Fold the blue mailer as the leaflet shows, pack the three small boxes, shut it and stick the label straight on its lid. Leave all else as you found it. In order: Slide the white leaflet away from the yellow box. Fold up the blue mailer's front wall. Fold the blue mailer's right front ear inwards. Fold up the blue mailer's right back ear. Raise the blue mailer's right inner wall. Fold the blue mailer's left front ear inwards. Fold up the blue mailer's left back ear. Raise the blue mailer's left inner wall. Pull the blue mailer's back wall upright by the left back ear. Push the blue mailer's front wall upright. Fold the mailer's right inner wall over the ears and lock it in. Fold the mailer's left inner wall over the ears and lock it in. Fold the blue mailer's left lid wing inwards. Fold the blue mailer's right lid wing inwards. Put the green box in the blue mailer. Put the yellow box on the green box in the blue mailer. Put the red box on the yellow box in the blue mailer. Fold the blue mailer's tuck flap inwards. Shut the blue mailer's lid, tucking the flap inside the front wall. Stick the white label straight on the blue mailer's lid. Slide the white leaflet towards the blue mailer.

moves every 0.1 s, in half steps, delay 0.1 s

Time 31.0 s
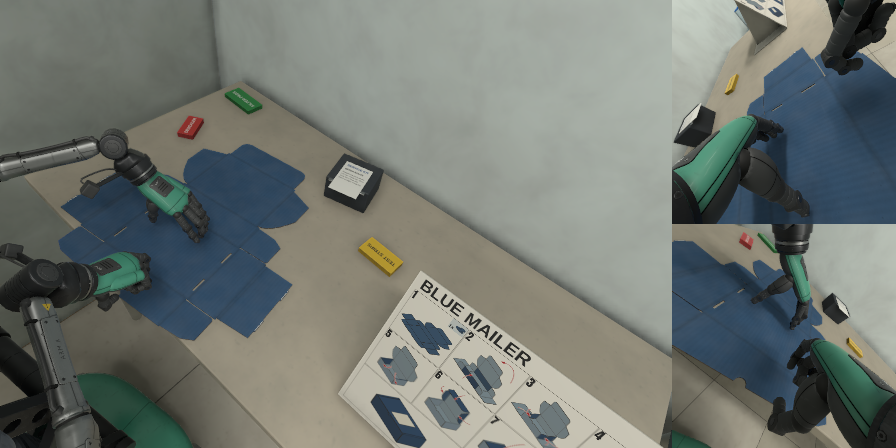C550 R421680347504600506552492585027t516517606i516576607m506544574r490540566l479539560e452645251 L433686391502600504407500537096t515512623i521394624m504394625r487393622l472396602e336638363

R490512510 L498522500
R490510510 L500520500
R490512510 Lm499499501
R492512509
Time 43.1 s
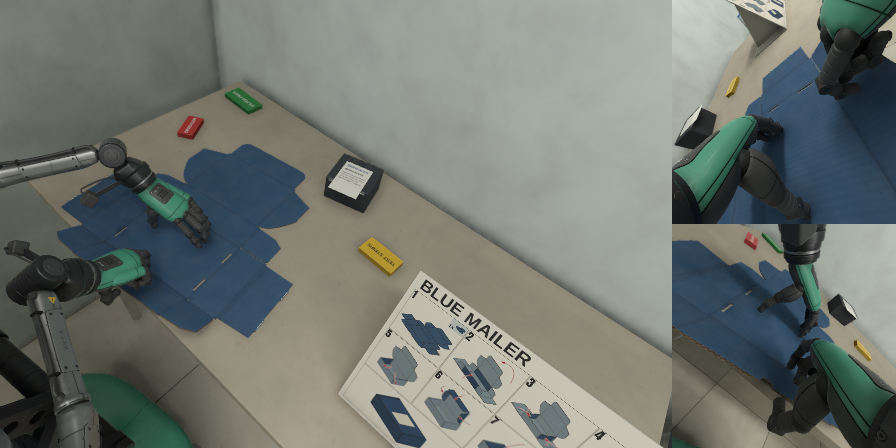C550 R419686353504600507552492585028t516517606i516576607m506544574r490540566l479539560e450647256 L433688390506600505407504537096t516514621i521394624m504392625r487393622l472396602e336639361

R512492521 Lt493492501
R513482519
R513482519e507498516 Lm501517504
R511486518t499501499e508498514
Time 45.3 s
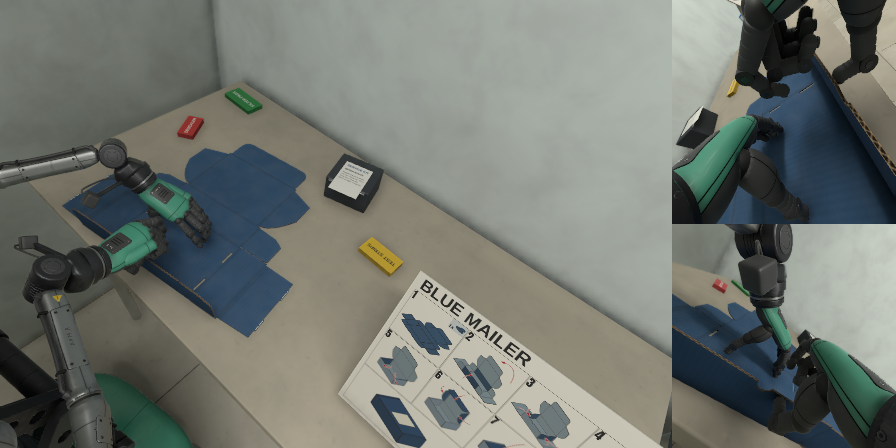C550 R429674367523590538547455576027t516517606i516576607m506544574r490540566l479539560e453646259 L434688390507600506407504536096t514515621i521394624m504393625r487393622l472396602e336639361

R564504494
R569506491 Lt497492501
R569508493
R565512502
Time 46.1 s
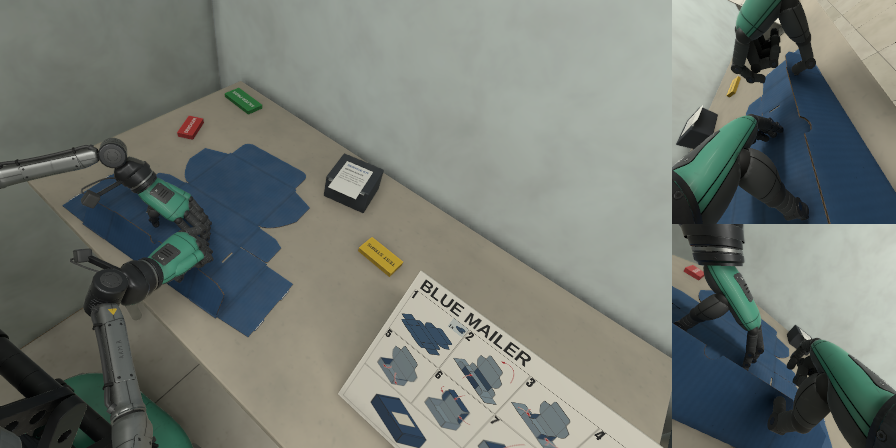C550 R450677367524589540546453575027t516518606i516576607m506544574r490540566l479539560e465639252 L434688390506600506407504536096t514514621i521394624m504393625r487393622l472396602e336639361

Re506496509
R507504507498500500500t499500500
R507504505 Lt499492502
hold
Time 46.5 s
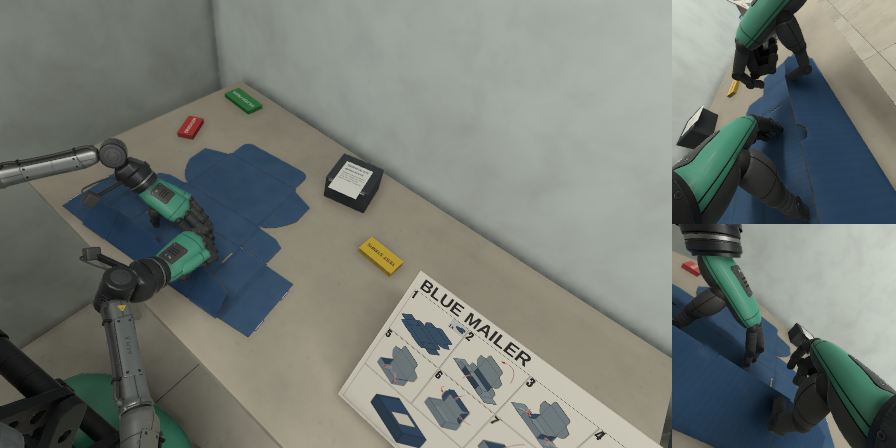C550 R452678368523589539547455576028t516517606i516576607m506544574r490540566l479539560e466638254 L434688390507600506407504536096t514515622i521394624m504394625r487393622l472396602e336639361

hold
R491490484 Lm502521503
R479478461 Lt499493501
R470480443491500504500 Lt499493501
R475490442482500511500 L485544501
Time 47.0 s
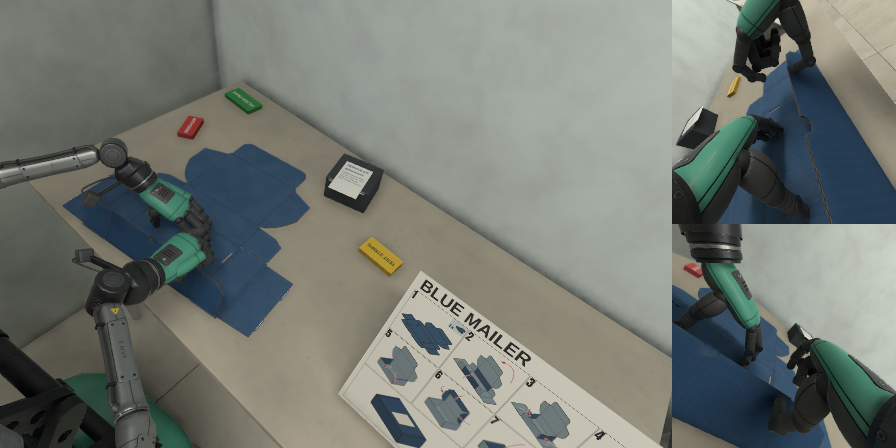C550 R449676364523589539547455576027t516518606i516576607m506544574r490540566l479539560e466637251 L434688390507600506407504536096t514515622i521394624m504393625r487393622l472396602e336639361

R486504446475500515500 L485528501
R497512451470500517500e524476482 L488508500t500493502
R507514454473496515500 L490490500
R512504460477488514500t501500500 L487476504t501498501
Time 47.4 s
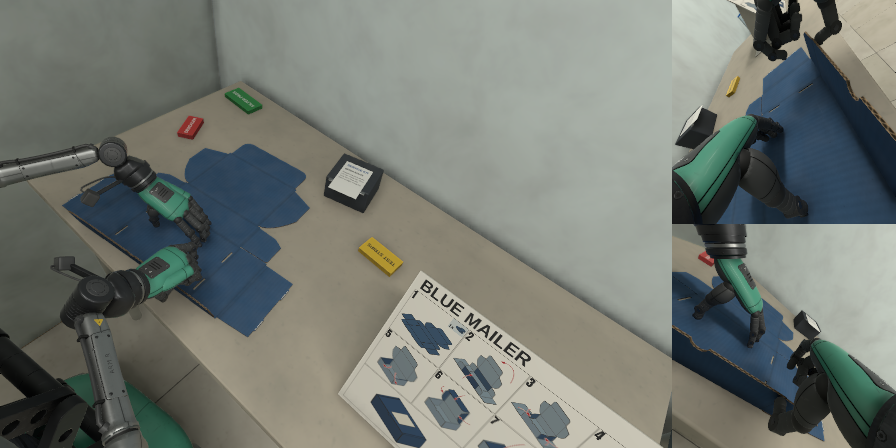C550 R446676352515596525550471582027t515518606i516576607m506544574r490540566l479539560e469634245 L433688390506600505407503537096t513510623i521394624m504396626r487393622l472396602e335639361

R513492466484480509500 L471476515497506506500t501503500
R514480470491472504500 L456484528495510503500t501504500m499489499
R513476474496468501500 L446500534493510503500m498484498
R515476476498468502500 L453506532494508501500m498483498
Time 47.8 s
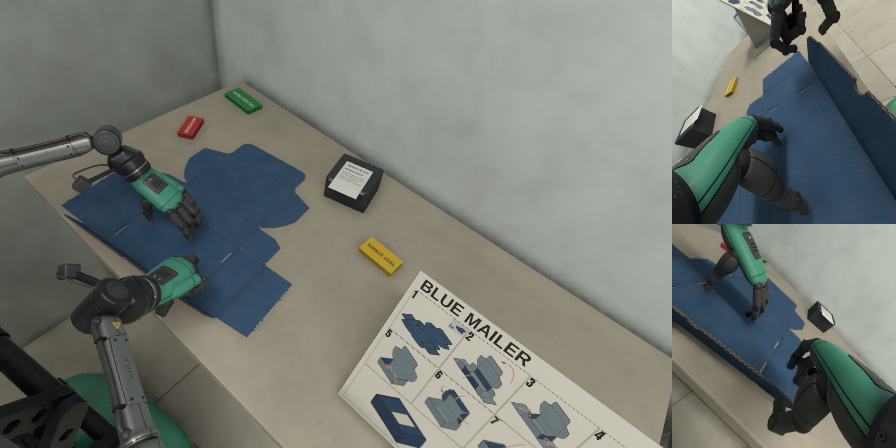C550 R448675344507599514538484591027t516518606i516576607m506544574r490540566l479539560e479621239 L426684394502600503409501541096t515512623i521394624m505407628r487393622l472396602e331637364

R513476476498468502500 L465508522494508501500t500501500m499490498
R513476476498470502500 L477512514
R507484483498480502500 L489514506
R503494493 L496518501
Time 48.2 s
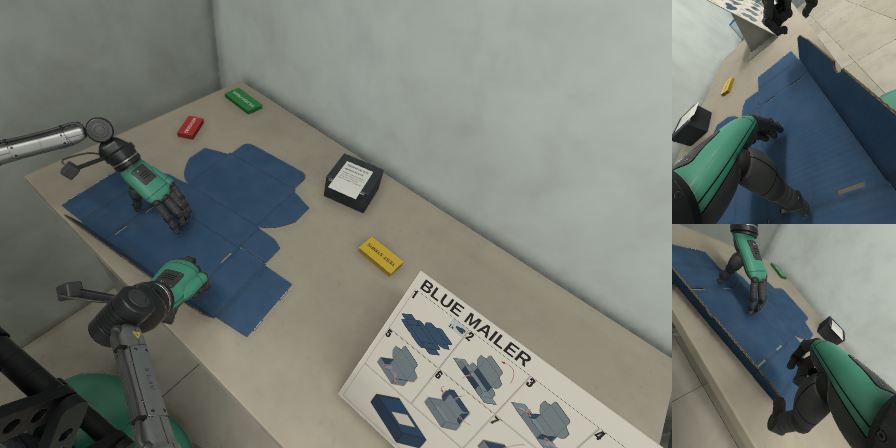C550 R450670340503599514520486597027t516518606i516576607m506544574r490540566l479539560e485610235 L421686398502600499411502545096t515513623i521394624m504394626r487393622l472396602e330636365

L500518500
L500518500
hold
hold
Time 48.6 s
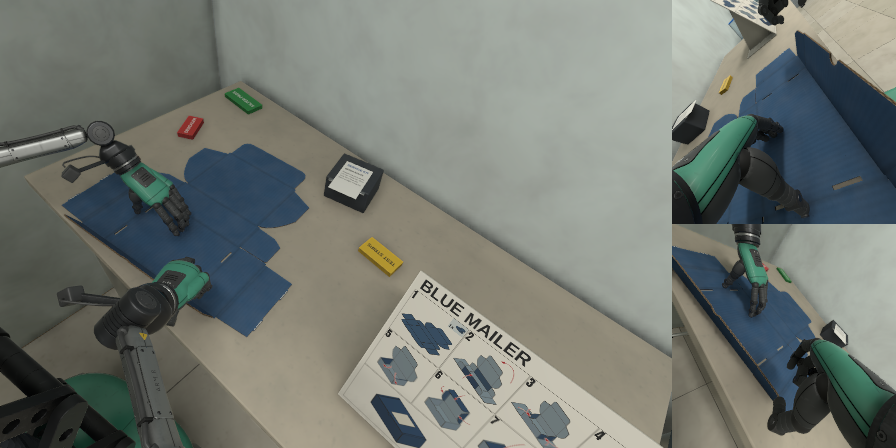C550 R451669339502599513517486598027t516518606i516576607m506544574r490540566l479539560e486607234 L420688398503600499411503545096t515513623i521394624m505393625r487393622l472396602e330636365

hold
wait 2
R500500500 Lt500499501m499500501
R498500498
hold
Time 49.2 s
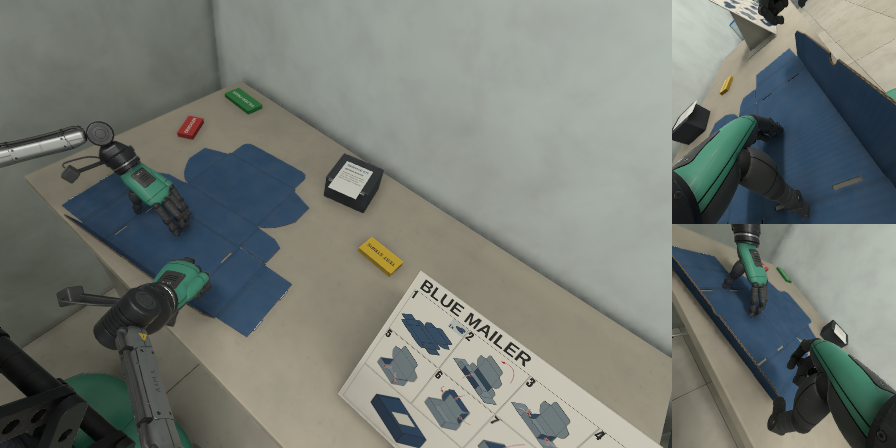C550 R450669338502599514517486598027t516518606i516576607m506544574r490540566l479539560e486607234 L420688398503600499411503545096t515513623i521394624m504394625r487393622l472396602e330636365

Lt501498501
hold
hold
R502504502 L500512500
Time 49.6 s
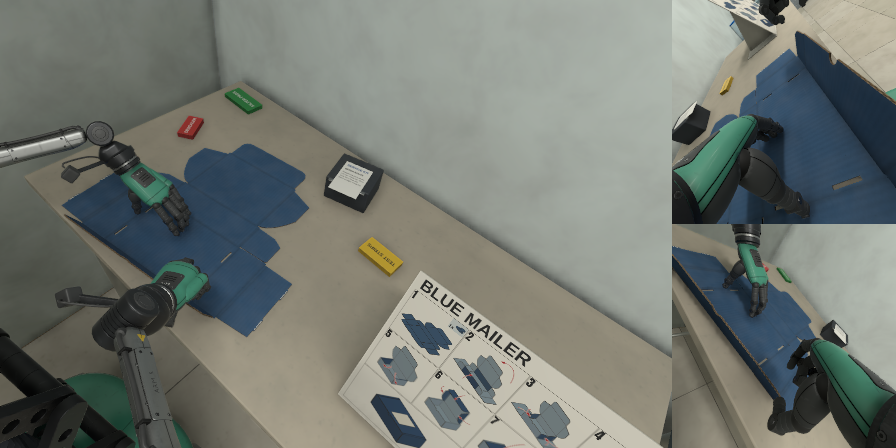C550 R450669338502599514517486598027t516518606i516576607m506544574r490540566l479539560e486607234 L420688398504600499411504545096t515513623i521394624m504394625r487393622l472396602e330636365

R505524515500504500500 L500516500
R509548528500508500500 L498520500m498500501
R514562535500510500500 L498524500
R515560536500508500500 L498528500t500497501
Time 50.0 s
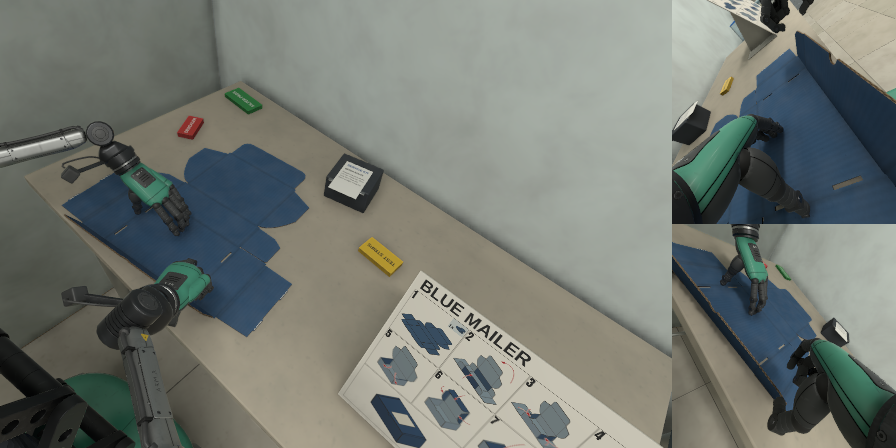C550 R451674341503599514519486597027t516518606i516576607m506544574r490540566l479539560e484612236 L420688398504600499411504545096t515513623i521394624m505394625r487393622l472396602e330636365

R524548533500502500500
R530534532500494500500 L498528500
R532520537500482500500
R525508541500470500500 Lt500496501
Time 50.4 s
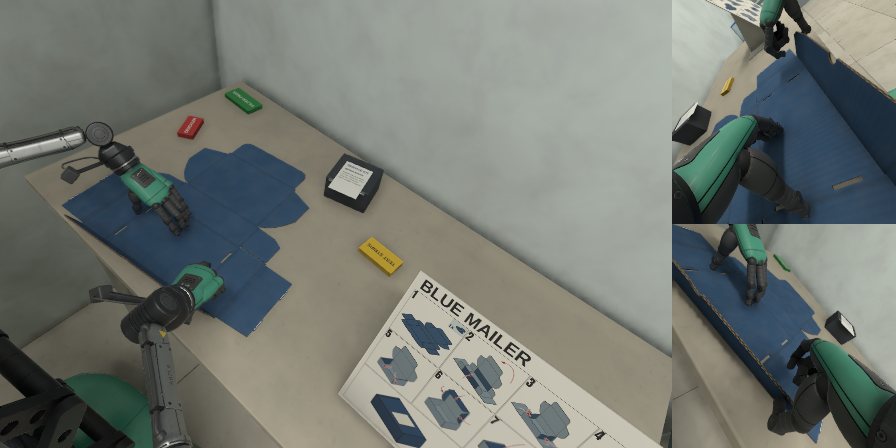C550 R455684347503599514521486597027t516517606i516576607m506544574r490540566l479539560e481619240 L420688398505600499411504545096t515514623i521394624m505394625r487393622l472396602e330636365

R517500546500464500500 L498528500
R512498545500462502500 Lt500495501m497499501
R503498545500460502500t499500500 Lt500495502
R498496542500458502500 Lt500494502
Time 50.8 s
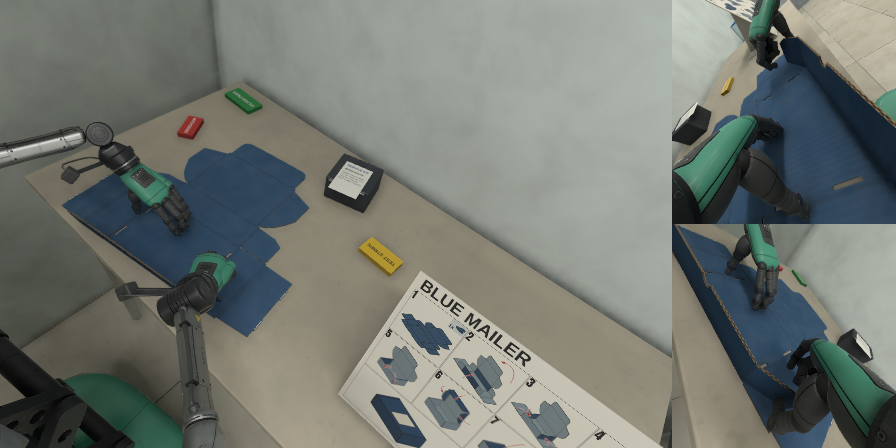C550 R458684355500599514498486599027t517517606i516576607m506544574r490540566l479539560e485617247 L420688398505600499411504545096t515514622i521394624m505394625r487393622l472396602e330636365

R490496539500458500500
R485496536500460500500 Lt500494502
R477494532500460502500 Lt500493502m497499502
R472494531500458502500
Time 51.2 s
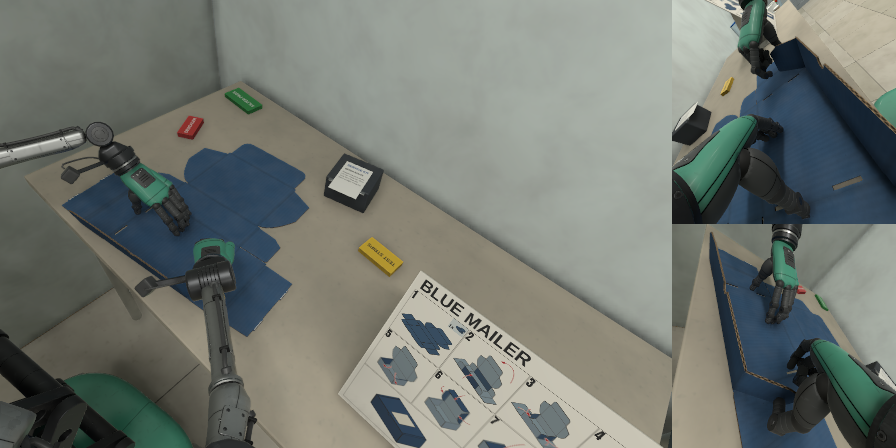C550 R456684362497599513470486595028t516517607i516576607m506544574r490540566l479539560e489613256 L420688398505600499411504545096t515514623i521394624m504394625r487393622l472396602e330636365

R466494528499458504500
R461496525497460504500 Lt500493502
R457498520495460507500
R452500515492462509500e490510551 Lm496499501
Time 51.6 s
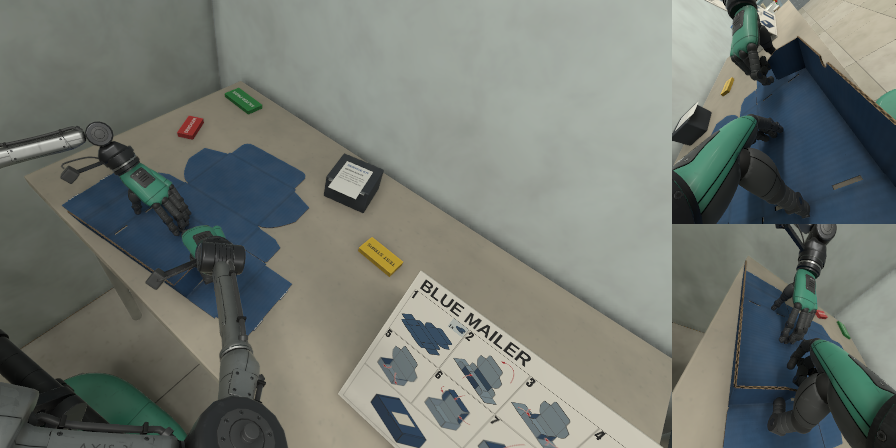C550 R448682367491599511443486581028t516517607i516576607m506544574r490540566l479539560e488614268 L420688398505600499411505545096t515513623i521394624m504394625r487393622l472396602e330636365

R447502510490464510500t500501500
R444504503490466510500
R444508495490470510500 Lt500492502
R445510487490476510500
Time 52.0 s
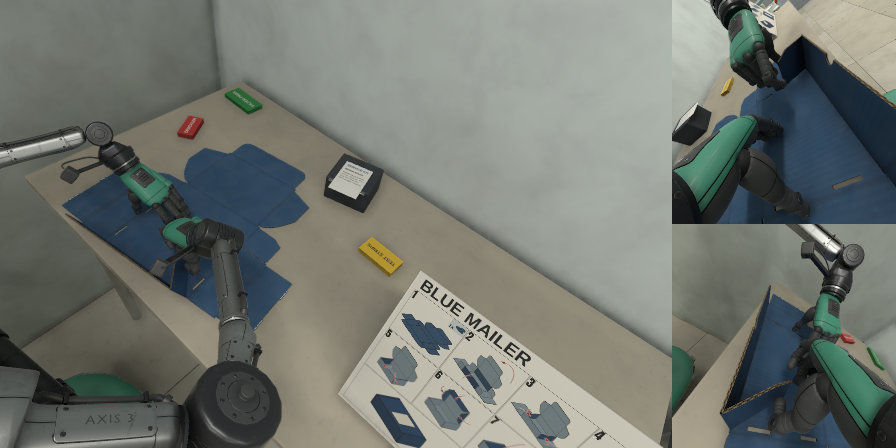C550 R437682368483599501425486565027t515518607i516576607m506544574r490540566l479539560e485616277 L420688398505600499411505545096t515513623i521394624m504394625r487393622l472396602e330636365

R450514482490484508500
R461514482493490505500 Lm496499501
R478510488 Lt500492502
Lt500491502
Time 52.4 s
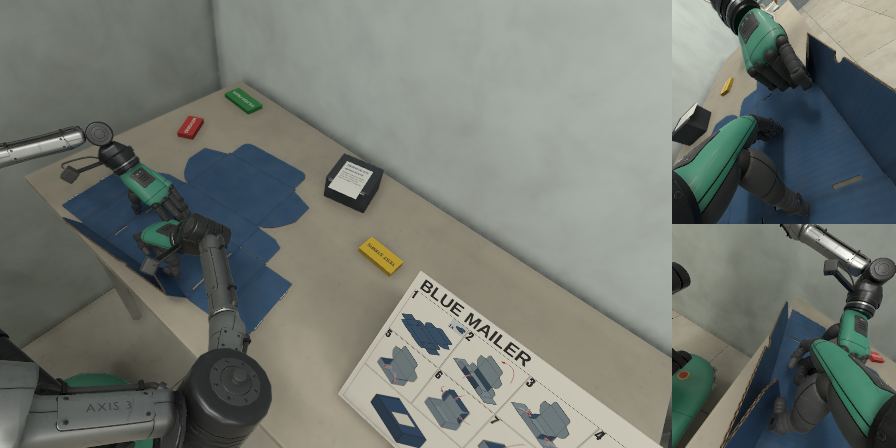C550 R427684364479598494419487557027t515518607i516576607m506544574r490540566l479539560e483619279 L420688398505600499411504545096t515513623i521394624m504393625r487393622l472396602e330636365

R504496503
R508488502500500500500t501499499
R510464500505500497500 Lt500492502
R515444497507500495500t501499500 Lt499493501
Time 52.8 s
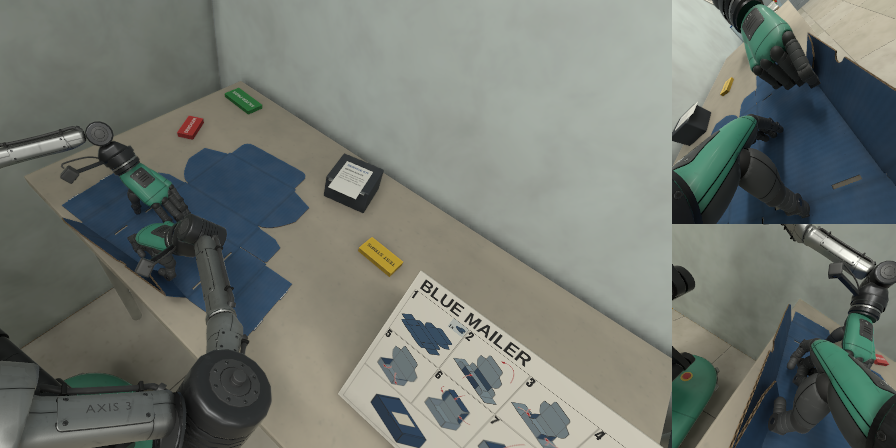C550 R427683363480598494419487557027t516518606i516576607m506544574r490540566l479539560e484618279 L420688398505600499411504545096t515513622i521394624m504393625r487393622l472396602e330636365

R515430497509500496500e527462479 Lt499495501
R515434497507500495500
R510456500505500497500 Lm497500501
hold
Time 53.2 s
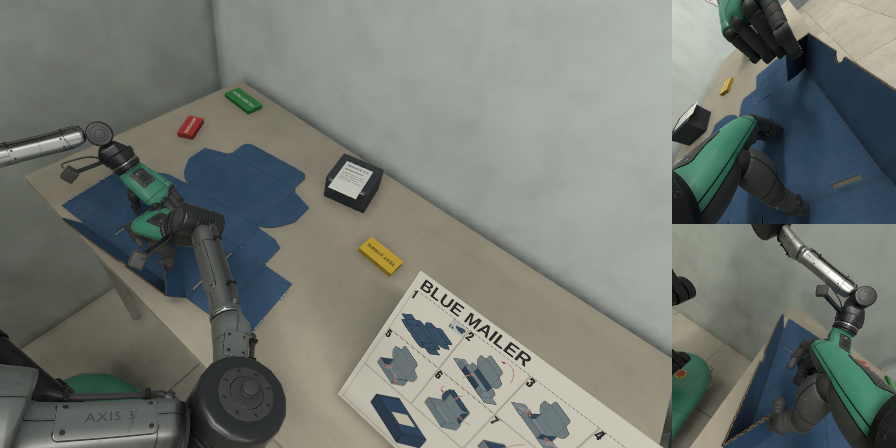C550 R430669362484599501419486557028t517517606i516576607m506544574r490540566l479539560e489611274 L420688398504600499411504545096t515513622i521394624m504393625r487393622l472396602e330636365

hold
hold
hold
hold
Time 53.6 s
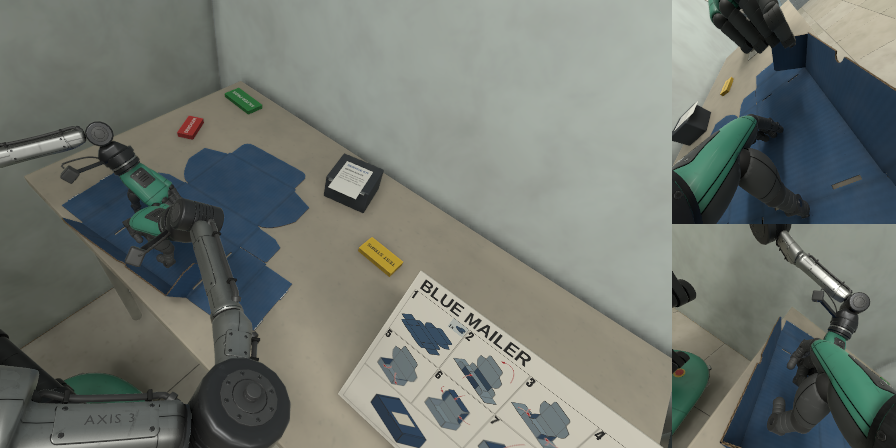C550 R430669362484599501419486556028t517517606i516576607m506544574r490540566l479539560e489611274 L420688398504600499411504545096t515513622i521394624m504393625r487393622l472396602e330636365

R505502505
hold
hold
R503502505
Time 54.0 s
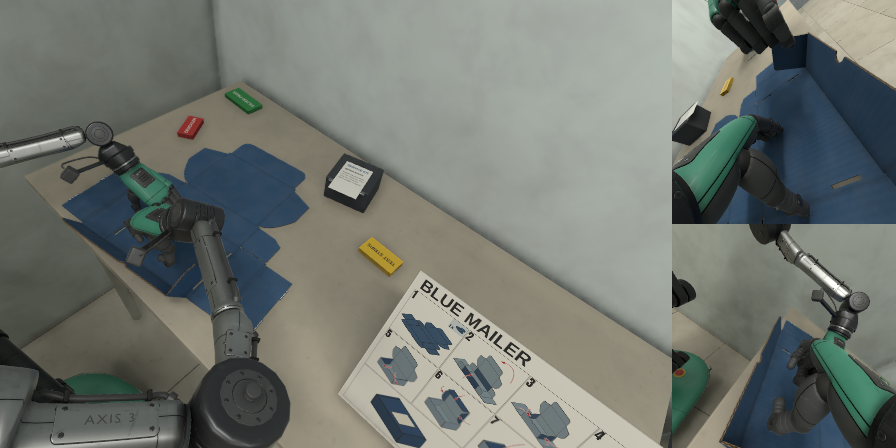C550 R430669362484599501419486556028t517517606i516576607m506544574r490540566l479539560e489611274 L420688398504600499411504545096t515513622i521394624m504393625r487393622l472396602e330636365

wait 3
Lm497500501
hold
hold
R540502514501506496500 L500530500
R577502521503510494500
R601500528505514493500 L500532500
R599502527503514493500 L500534500m497501501
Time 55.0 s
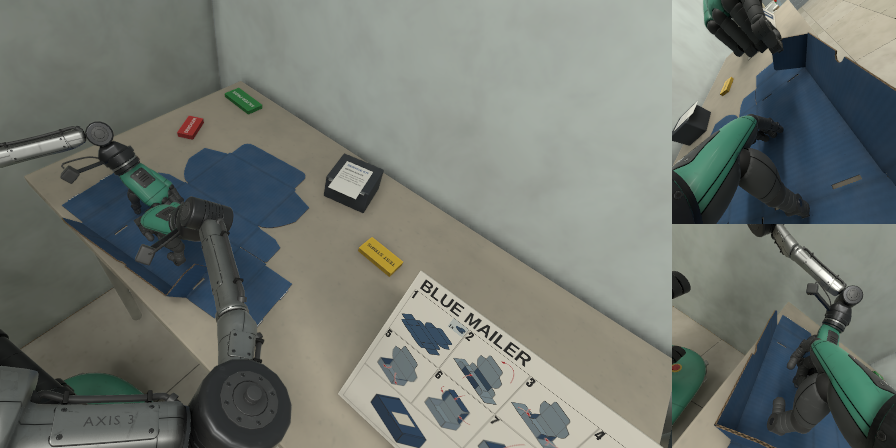C550 R437668364486599502420487559028t517517606i516576607m506544574r490540566l479539560e490610273 L420688398504600499411504545096t515513622i521394624m504393625r487393622l472396602e330636365

R596506531503514493500
R595512533501514494500
R594520539501518496500
R593528545501520496500
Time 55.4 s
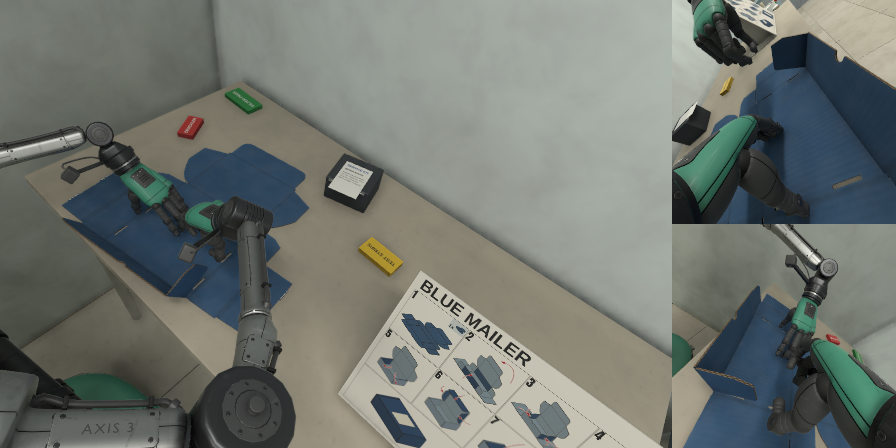C550 R456669369491599506426489566028t517517606i516576607m506544574r490540566l479539560e490609272 L420688398504600500411504545096t515513622i521394624m504393625r487393622l472396602e330636365

R592536549499522496500e492504533
R590540550498522498500e488506542 Lm496501502
R588544552498522498500e483510548
R577550545498520498500
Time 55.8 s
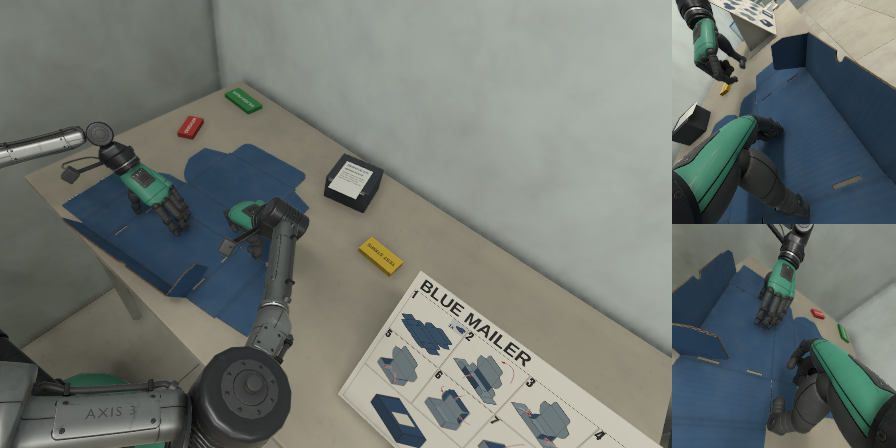C550 R476676379494600507437491577028t517517606i516576607m506544574r490540566l479539560e488611281 L420688398504600500411504545096t515513622i521394624m504393625r487393622l472396602e330636365

R552560535498514498500
R527568519
R508562510
R501544506500502498500
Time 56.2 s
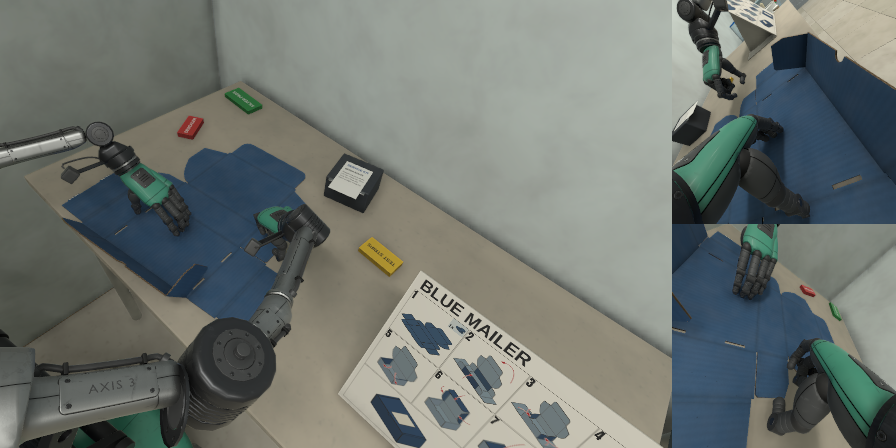C550 R485686384495600506444492582028t517517606i516576607m506544574r490540566l479539560e483614287 L420688398504600500411504545096t515513622i521394624m504393625r487393622l472396602e330636365

R501528506
R501522504
R501516504 Lm496501503
hold
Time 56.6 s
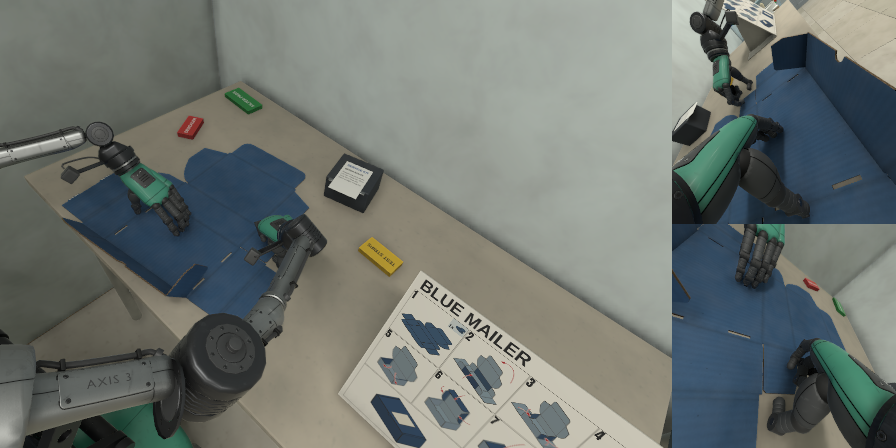C550 R485693385496600507444492583028t517517606i516576607m506544574r490540566l479539560e480617290 L420688398504600500411504545096t515513622i521394624m504393625r487393622l472396602e330636365

hold
hold
hold
Lm496501501
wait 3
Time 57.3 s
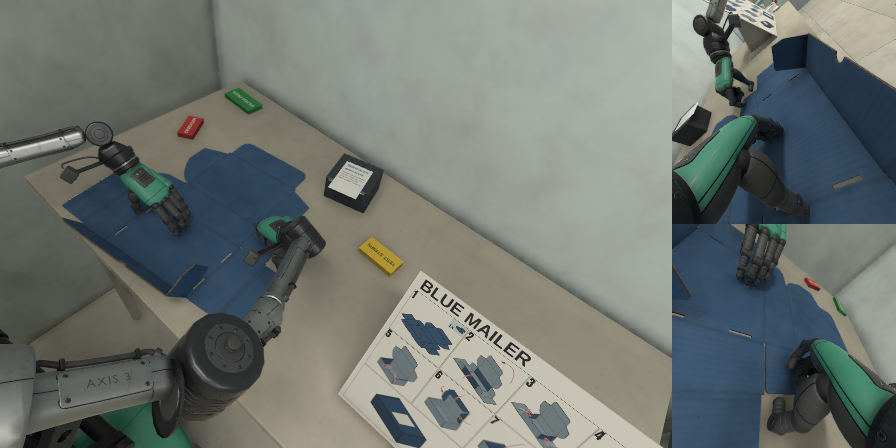C550 R485693385496600507444492583028t517517606i516576607m506544574r490540566l479539560e480617290 L420688398505600499411505545096t515513622i521394624m504394626r487393622l472396602e330636365

hold
R504508503 Lm496501501
R504510503
R503510505
hold
Rt499500500
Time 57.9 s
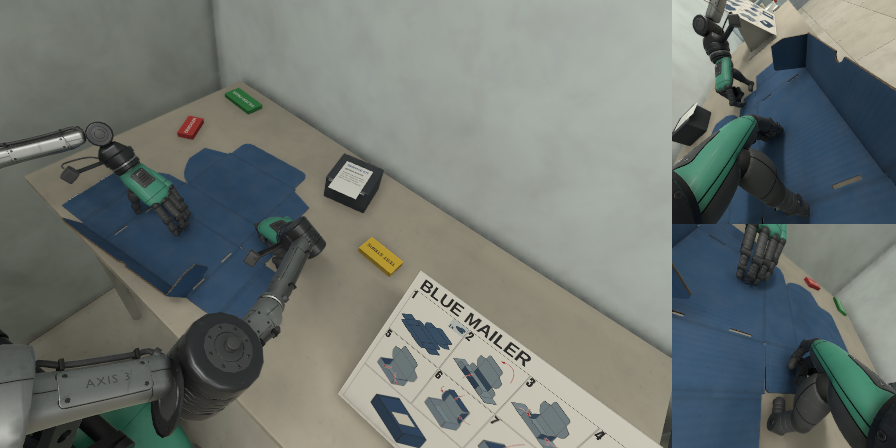C550 R485693385496600507444492583028t517517606i516576607m506544574r490540567l479539560e480617290 L420688398505600500411504545096t515513622i521394624m504394625r487393622l472396602e330636365

L500534500
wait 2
R499508504t499500500
R495506507
R492504511
R489504512
